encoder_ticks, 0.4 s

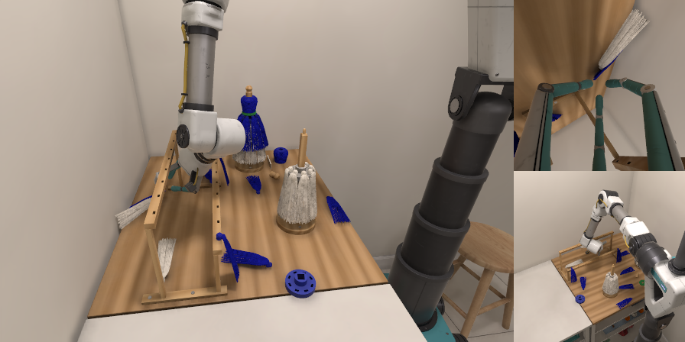R joints 1 95 -73 91 -134 56 -31, -17 -790 77, -39 -63 -67, -21 -65 73, 27, tips 0 -21 199, 17 10 200, -17 10 199. Torso joints 534. Base. Camera 683 -514 518, -87 -3 -49, -4 100 1
2059,3131,1221,3079,521,2690,1696,27,0,-21,199,17,10,200,-17,10,199,534,0,0,2048

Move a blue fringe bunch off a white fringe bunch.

2044,3091,1195,3029,431,2648,1942,27,0,-20,199,17,10,199,-17,9,199,534,0,0,2048
